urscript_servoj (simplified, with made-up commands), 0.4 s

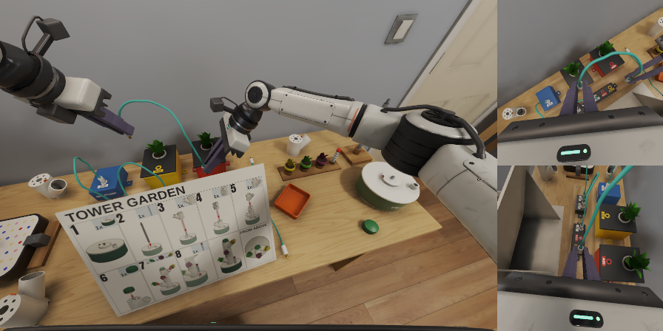R joints 82 8 -89 64 113 -62 -54, 506 124 170, -13 59 -79, 98 21 -1, 12. L joints 107 70 -93 114 83 -76 36, 516 313 301, 48 -7 -87, -16 -99 -1, 12. Torso joints 394. Base. Head 0 49. Camera 148 0 580, 66 0 -75, 0 -100 0
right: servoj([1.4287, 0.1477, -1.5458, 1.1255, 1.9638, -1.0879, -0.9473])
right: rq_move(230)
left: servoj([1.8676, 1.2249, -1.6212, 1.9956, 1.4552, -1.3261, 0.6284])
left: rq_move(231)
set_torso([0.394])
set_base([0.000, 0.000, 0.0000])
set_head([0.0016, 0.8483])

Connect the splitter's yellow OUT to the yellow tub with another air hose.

right: servoj([1.3049, 0.0742, -1.5322, 1.0111, 1.9549, -1.0161, -1.0621])
right: rq_move(255)
left: servoj([1.7090, 1.1517, -1.7608, 1.9554, 1.2101, -1.1375, 0.8715])
left: rq_move(254)
set_torso([0.392])
set_base([0.000, 0.000, 0.0002])
